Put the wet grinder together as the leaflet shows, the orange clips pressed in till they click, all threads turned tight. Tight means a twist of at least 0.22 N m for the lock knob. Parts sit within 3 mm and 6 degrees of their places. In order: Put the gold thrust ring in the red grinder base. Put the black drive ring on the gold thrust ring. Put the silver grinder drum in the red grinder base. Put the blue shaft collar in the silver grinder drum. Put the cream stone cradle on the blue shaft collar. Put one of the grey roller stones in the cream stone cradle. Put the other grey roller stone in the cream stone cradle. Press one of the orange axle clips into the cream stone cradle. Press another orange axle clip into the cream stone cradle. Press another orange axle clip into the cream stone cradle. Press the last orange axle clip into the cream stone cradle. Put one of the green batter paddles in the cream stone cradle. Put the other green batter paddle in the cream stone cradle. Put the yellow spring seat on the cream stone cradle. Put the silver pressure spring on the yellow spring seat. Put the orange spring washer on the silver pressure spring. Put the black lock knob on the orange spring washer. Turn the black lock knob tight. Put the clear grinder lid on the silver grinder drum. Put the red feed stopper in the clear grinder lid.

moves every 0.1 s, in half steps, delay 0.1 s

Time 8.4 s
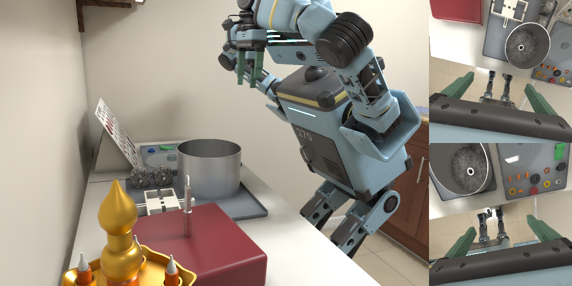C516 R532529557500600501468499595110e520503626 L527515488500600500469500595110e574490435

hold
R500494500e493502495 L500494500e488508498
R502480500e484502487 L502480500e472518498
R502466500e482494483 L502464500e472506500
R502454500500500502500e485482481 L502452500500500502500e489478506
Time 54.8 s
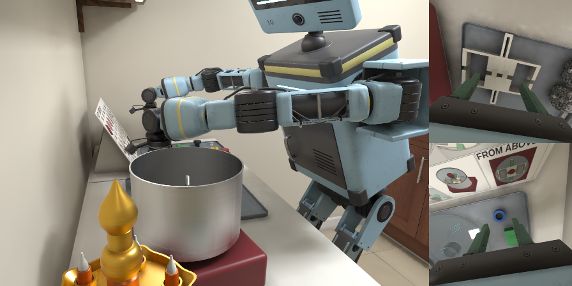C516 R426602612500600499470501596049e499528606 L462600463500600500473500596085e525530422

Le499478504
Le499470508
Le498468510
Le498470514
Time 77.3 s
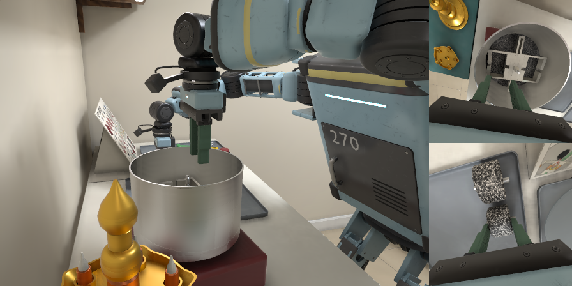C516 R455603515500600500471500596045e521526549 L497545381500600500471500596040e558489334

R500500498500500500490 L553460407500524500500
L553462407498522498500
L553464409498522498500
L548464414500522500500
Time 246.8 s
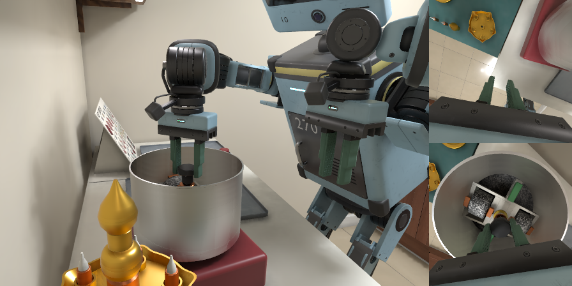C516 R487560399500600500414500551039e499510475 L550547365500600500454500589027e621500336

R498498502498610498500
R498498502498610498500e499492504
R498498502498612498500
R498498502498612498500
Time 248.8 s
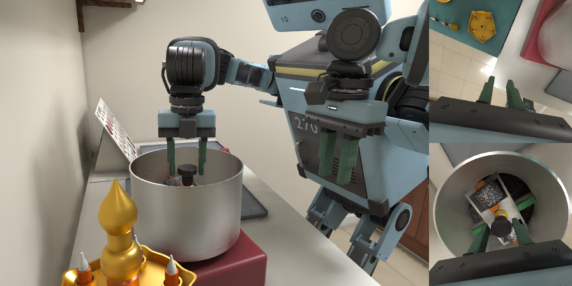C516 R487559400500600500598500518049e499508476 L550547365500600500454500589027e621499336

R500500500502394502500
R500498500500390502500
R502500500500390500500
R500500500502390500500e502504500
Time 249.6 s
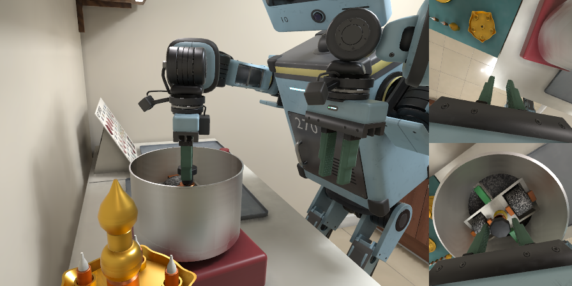C516 R487559400500600500475500597049e499509475 L550547365500600500454500589027e621499336

R500500500500390502500
R500502500502390502500
R500498500502390502500
R500500500500390502500e498498500
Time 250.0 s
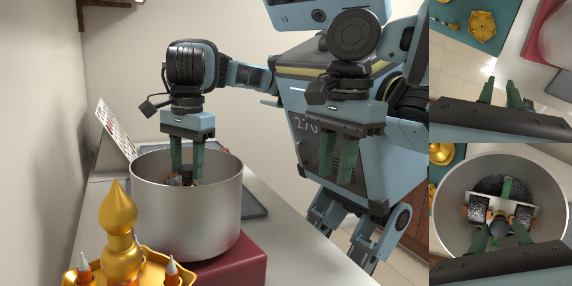C516 R487559400500600500417500556049e499510475 L550547365500600500454500589027e621499336

R500500500500390502500
R500498500502390500500
R500500500502390500500
R500502500500390502500e498500500
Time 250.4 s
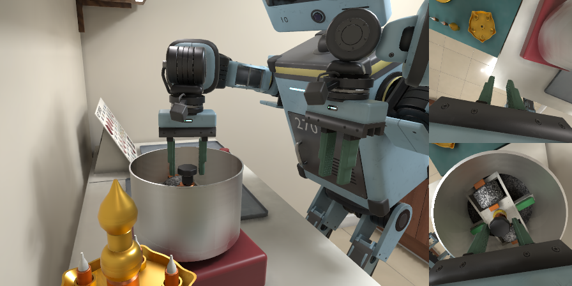C516 R487559400500600500403500475049e499511475 L550547365500600500454500589027e621500336

R500500500500390502500
R500498500500390502500
R500500500500390502500e498502500
R500500500502390502500
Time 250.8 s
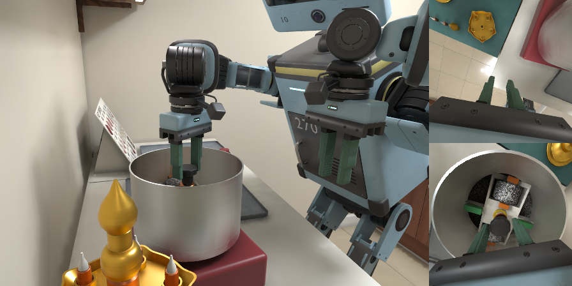C516 R487559400500600500463500407049e498512475 L550547365500600500454500589027e621500336

R500500500502390502500
R500500500500390500500e500498500
R500500500500390500500
R500500500500390502500
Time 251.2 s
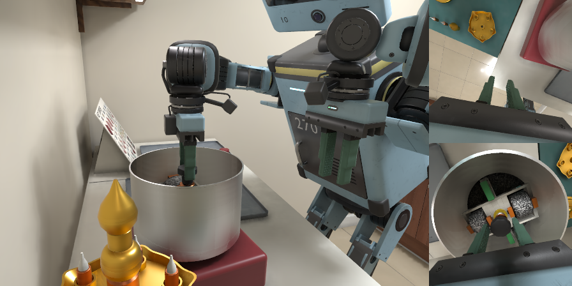C516 R487559400500600500544500410049e498512475 L550547365500600500454500589027e621499336

R500502500502390502500
R500500500502398502500e502496500
R500500500500436500500
hold
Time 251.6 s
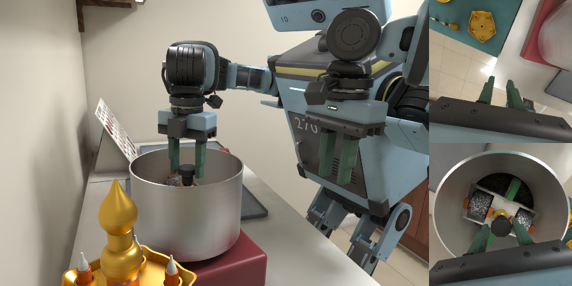C516 R487559399499600500594501466049e498512475 L550547365500600500454500589027e621499336

hold
R500500500500500500460
R500500500500500500460
R500500500500500500460
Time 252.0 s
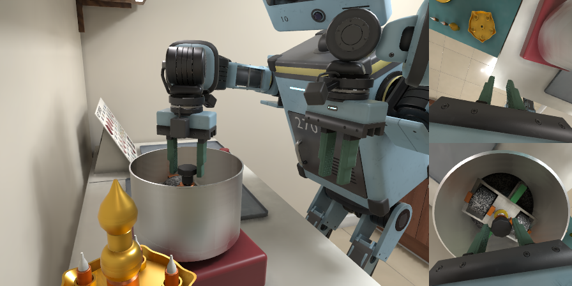C516 R487559400500600500595500470045e498512475 L550547365500600500454500589027e621499336

R498500500500500500490
R498500500500508500490
R498500500500548500490
R498500500500590500500
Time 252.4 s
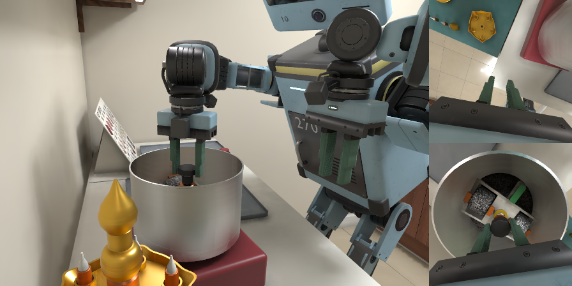C516 R487559400500600500595500468040e499512475 L550547365500600500454500589027e621499336

R498500500500606500500
R498498500500610498500e502492502
R498498500498612498500
R498498500498612498500
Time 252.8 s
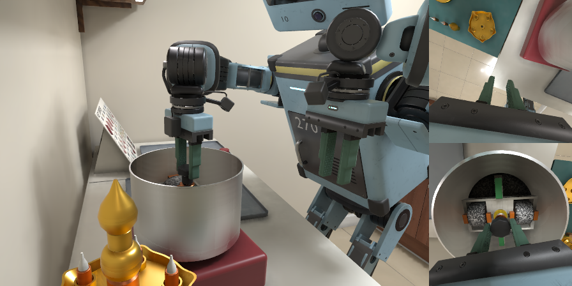C516 R487559399500600500540500408040e499512475 L550547365500600500454500589027e621500336

R498498502498612498500
R498498502498612500500e497494504
R498498502498612500500
R498498502498612500500
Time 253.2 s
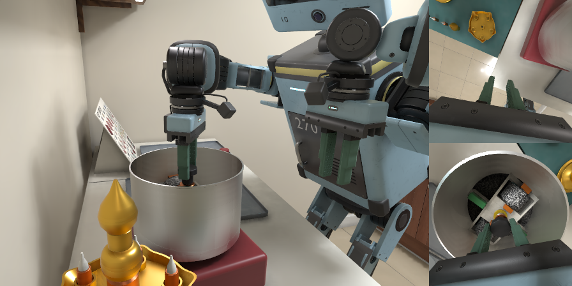C516 R487559399500600501468501405040e499511475 L550547365500600500454500589027e621500336

R498498502498612500500e499492504
R498498502498612500500
R498498502498612500500
R498498502498612500500
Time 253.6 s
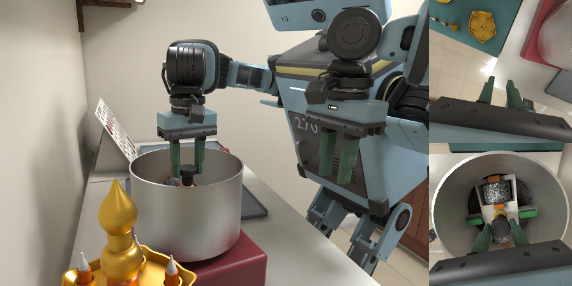C516 R487560399500600501405500470040e499511475 L550547365500600500454500589027e621499336

R498498502498610500500e497494504
R498498502498610500500
R498498502498612500500
R498498502498612498500e498496502
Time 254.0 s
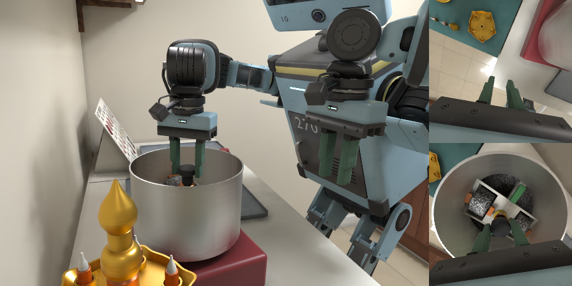C516 R487560399500600500414499550040e499510475 L550547365500600500454500589027e621499336

R500498502498612498500
R500498502498612498500
R500498502498612498500e499492506
R500498502496612497500
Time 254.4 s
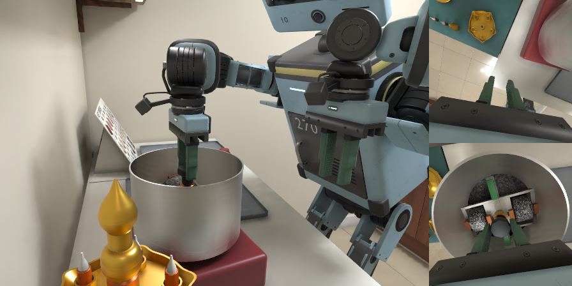C516 R487560399499600501470499595040e499510475 L550547365500600500454500589027e621500336

R500498502496612499500
R498498502496610499500e495494505
R498498500496610499500
R498498500496612499500
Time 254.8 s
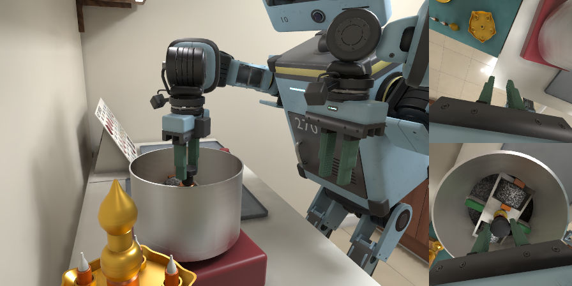C516 R487560399500600501550499586040e499508475 L550547365500600500454500589027e621500336

R498498502496612501500e495488503
R498498502498604502500
R498498502498566502500
hold
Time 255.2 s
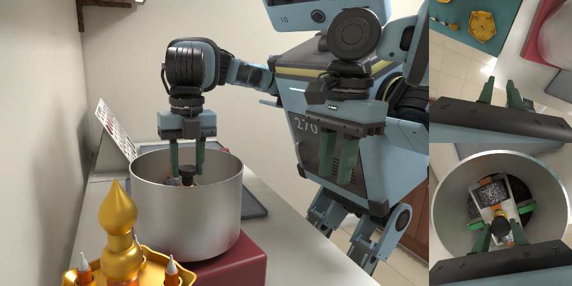C516 R487560399501600501597499522040e499507475 L550547365500600500454500589027e621500336

hold
R498498500500500502500
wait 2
R498498502500500502510
R498498502500500502509
hold
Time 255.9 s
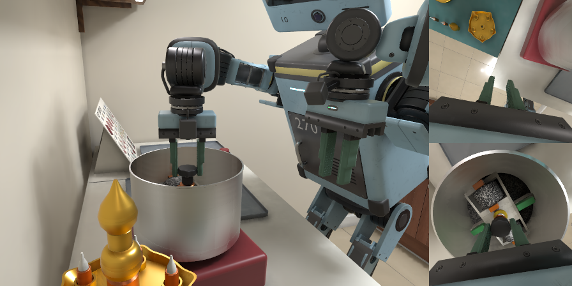C516 R487560399501600500599499512040e499507475 L550547365500600500454500589027e621500336

hold
R500498500
hold
R500500498500492500500
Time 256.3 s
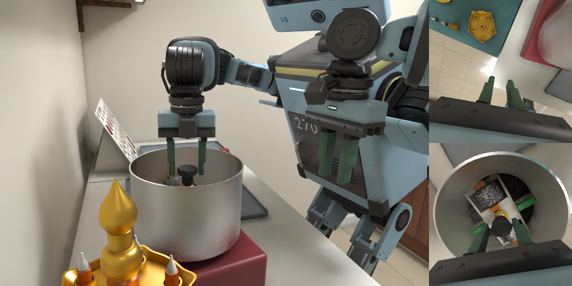C516 R487559400500600500599500512049e499507476 L550547365500600500454500589027e621500336

R500500500500454500500
R500500500500412500500
R500500500500394502500e498502498
R500502500502390502500
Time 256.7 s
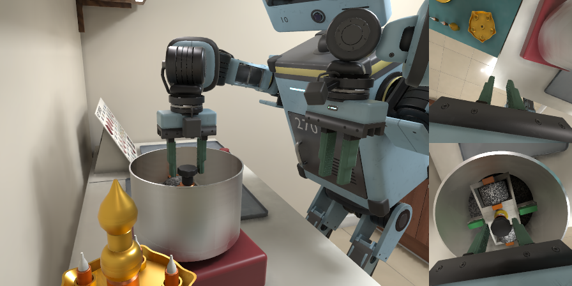C516 R487559400500600500584500554049e499508476 L550547365500600500454500589027e621500336

R502500500502390502500
R502500500500390500500e498504500
R500500500500390500500
R498500500500390502500
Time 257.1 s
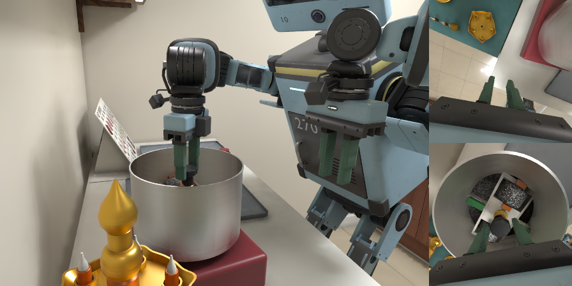C516 R487559400500600500516500599049e499509476 L550547365500600500454500589027e621500336

R500500500502390502500e502498498
R500500500502390502500
R500500500500390500500
R500502500500390500500
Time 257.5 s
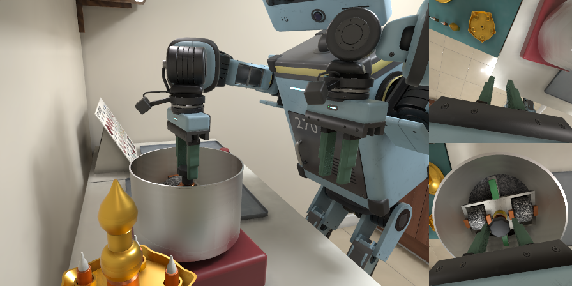C516 R487559400500600500437500578049e499510475 L550547365500600500454500589027e621499336

R500500500502390502500e500502498
R500500500502390502500
R500498500500390500500
R500498500500390500500e500500500
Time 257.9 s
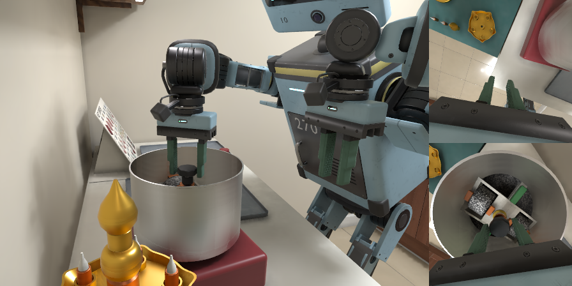C516 R487560400500600500401500516049e498511475 L550547365500600500454500589027e621500336

R500500500500390502500
R500500500500390502500
R500502500502390502500e502498500
R500500500502390502500
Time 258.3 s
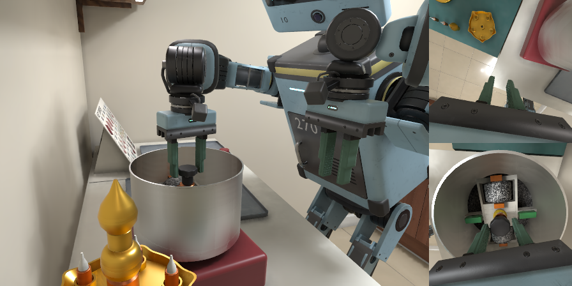C516 R487559400500600500422500437049e498512475 L550547365500600500454500589027e621500336

R500498500500390502500
R500500500500392500500
R500500500500392500500e500500500
R500502500500390502500
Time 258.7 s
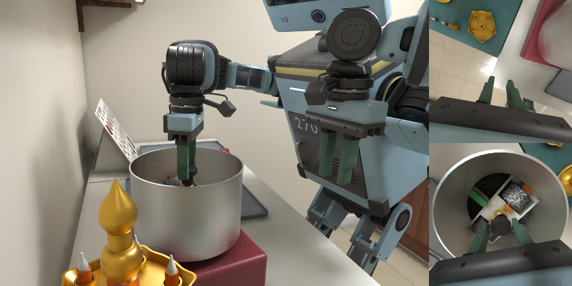C516 R487559400500600500494500400049e498512475 L550547365500600500454500589027e621500336

R500500500500390502500
R500500500502390502500e502498498
R500500500502390502500
R500500500500398500500
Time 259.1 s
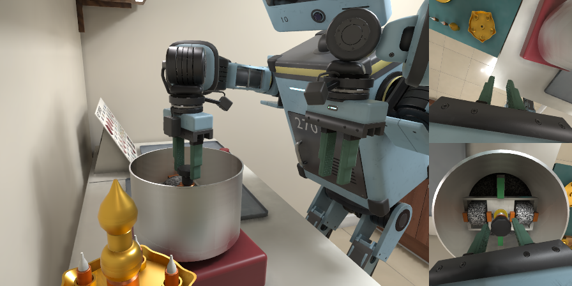C516 R487559400500600500570500429049e498512475 L550547365500600500454500589027e621499336

R500502500500436500500
hold
hold
R500498500500500500460
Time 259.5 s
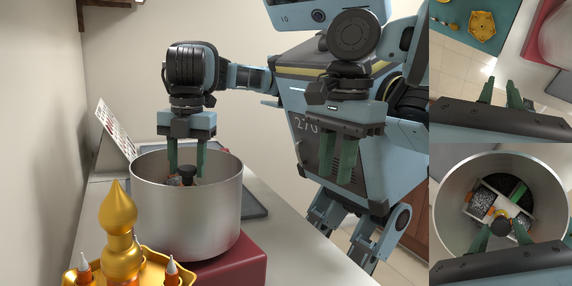C516 R487559400500600500596500471049e498513475 L550547365500600500454500589027e621499336

R500498500500500500460
R500500500500500500460
R498500500500500500490
R498500500500508500490
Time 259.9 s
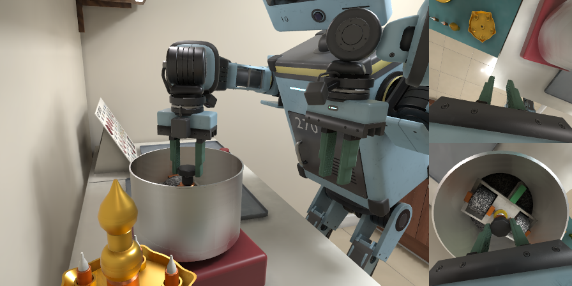C516 R487559400500600500596500471039e498513475 L550547365500600500454500589027e621499336

R498500500500548500490
R498500500500588500500e500496502
R498500500498606500500
R498500500498612498500
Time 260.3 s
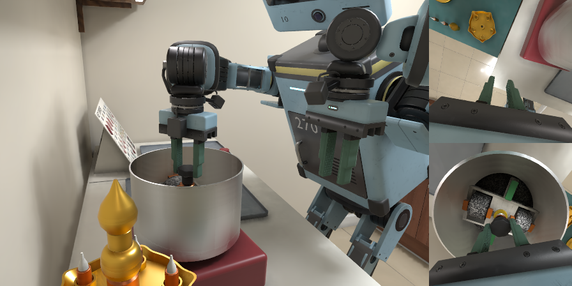C516 R487559400500600500581500441039e499512475 L550547365500600500454500589027e621500336

R498500500498612498500e500494502
R498500500498612498500
R498500500498612500500
R498500502498612500500e497494506
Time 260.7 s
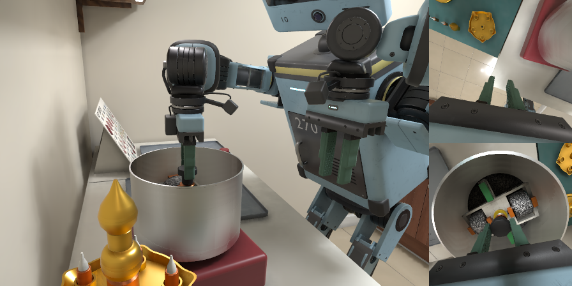C516 R487559399500600501510501401039e499512475 L550547365500600500454500589027e621500336

R498500502498612500500
R498498502498612500500
R498498502498612500500
R498498502498612500500e497494506
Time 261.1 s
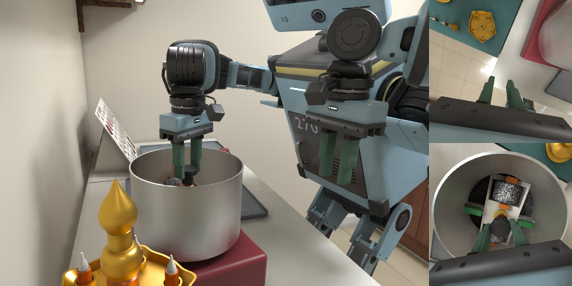C516 R487559399500600501433501426039e499511475 L550547365500600500454500589027e621499336

R498498502498612500500
R498498502500612500500
R498498502500612500500e502492502
R498498502500610500500
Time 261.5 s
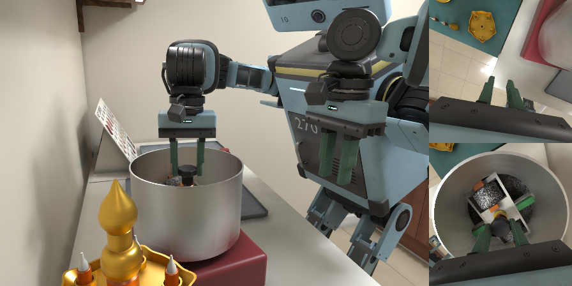C516 R487559399500600500400500501039e499511475 L550547365500600500454500589027e621500336

R498498502498610498500
R498498502498612498500
R500498502498612498500e497492504
R500498502498612498500
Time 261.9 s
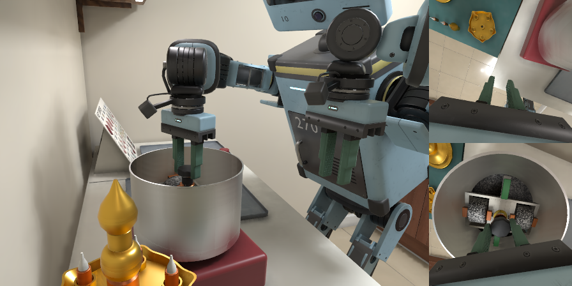C516 R487560399499600501434499575039e499510475 L550547365500600500454500589027e621499336

R500498502498612498500
R500498502496610497500
R500498502496610499500e495494505
R500498502496612499500
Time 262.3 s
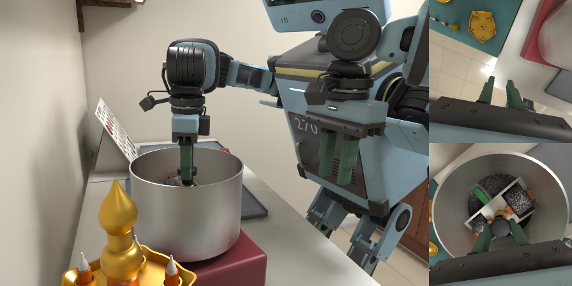C516 R487560399500600501511499599039e499509475 L550547365500600500454500589027e621500336

R498498500496612499500e497492506
R498498500498610500500
R498498500498610502500
R498498502498604502500e497488508
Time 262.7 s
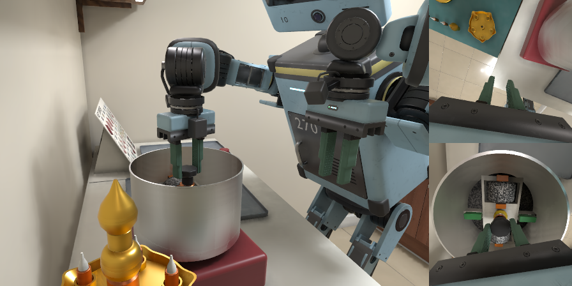C516 R487560399501600501581499558039e499508475 L550547365500600500454500589027e621500336

R498498502498564502500
R498498500500522502500
hold
hold
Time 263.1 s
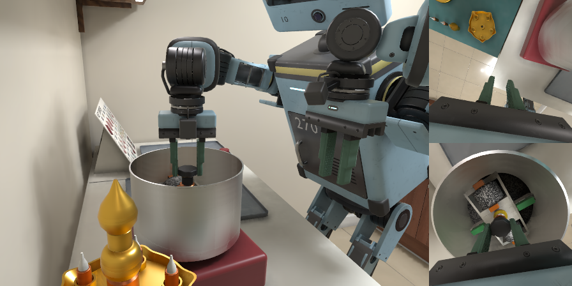C516 R487560399500600500599500512039e499507475 L550547365500600500454500589027e621500336

R498498500500500502510
hold
hold
hold
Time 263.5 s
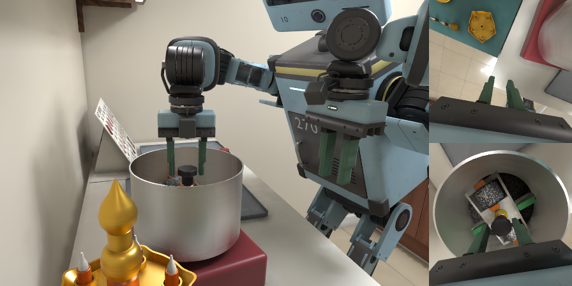C516 R487559400500600500599500512049e499507475 L550547365500600500454500589027e621499336

R502500500500492500500
R500500500500456500500
R500500500500418500500
R500500500502400500500
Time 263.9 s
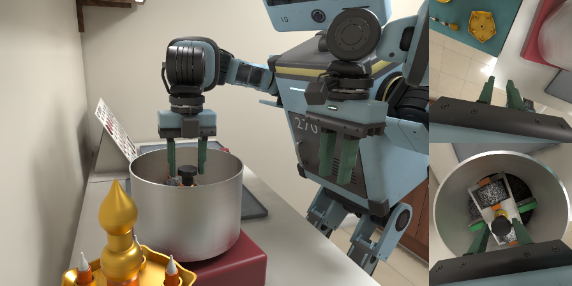C516 R487559399500600500594500535049e499507476 L550547365500600500454500589027e621500336

R500500500502396502500e502498500
R502500500500396502500
R500500500500396500500
R500502500502396500500
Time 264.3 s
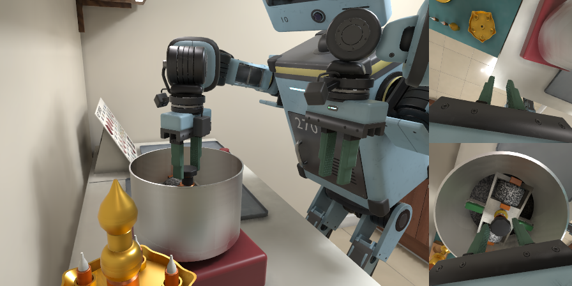C516 R487559399500600500542500591049e499508476 L550547365500600500454500589027e621500336

R500500500500396502500e498502502
R500500500500396502500
R500500500502396500500
R500500500502396500500e503502496
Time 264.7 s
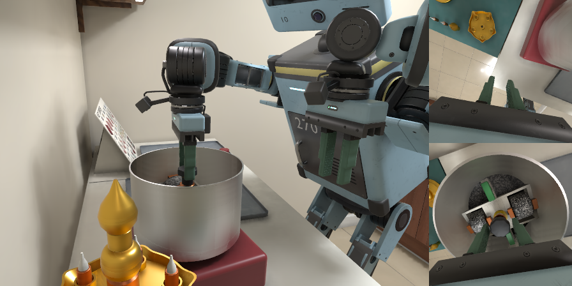C516 R487559400500600500465500594049e499509476 L550547365500600500454500589027e621500336

R500500500500396502500
R500500500500396502500
R500500500502396500500e502504500
R500500500502396500500
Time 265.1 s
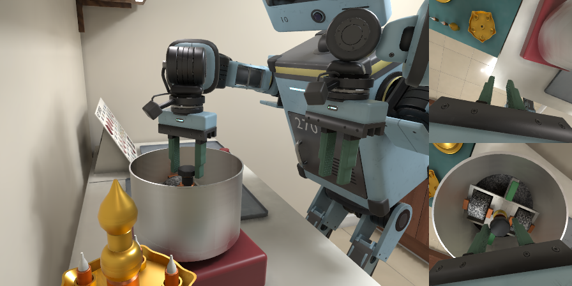C516 R487559400500600500405500531049e499511475 L550547365500600500454500589027e621500336

R500500500500396502500
R500500500500396502500e499496504
R500500500500404502500
R500498500500440500500
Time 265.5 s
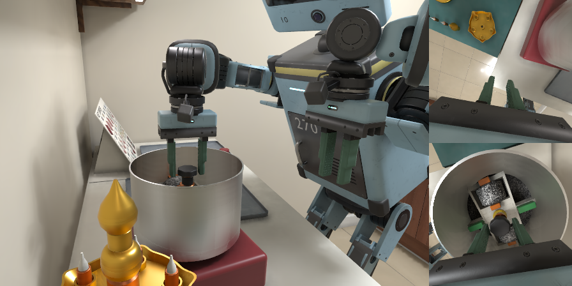C516 R487559399500600500410499456049e498510475 L550547365500600500454500589027e621499336

hold
hold
R500500500500500500495
hold
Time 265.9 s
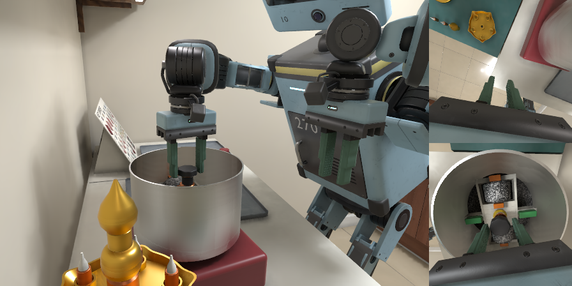C516 R487559400500600500414500448049e498511475 L550547365500600500454500589027e621499336

R500500500500500500495
hold
R500500498500500500495
hold
R500500498500508500495
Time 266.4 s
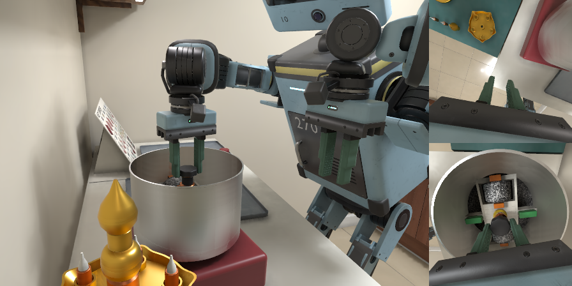C516 R487559400500600500415500448040e499511475 L550547365500600500454500589027e621499336

R500500500500544500500
R500500500500584500500
R500500498500602500500e502496500
R498500498498604500500
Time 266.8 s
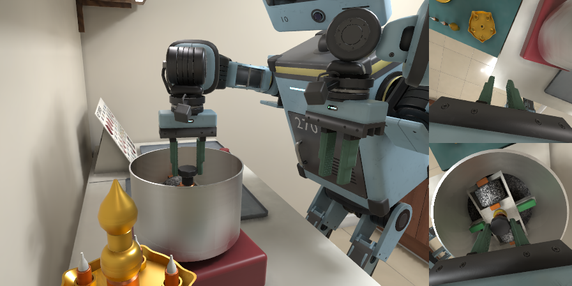C516 R487559400500600500401500488040e498511475 L550547365500600500454500589027e621499336

R498500498498604498500
R498500498498604498500e500494500
R498500498498606498500
R496498499498606498500
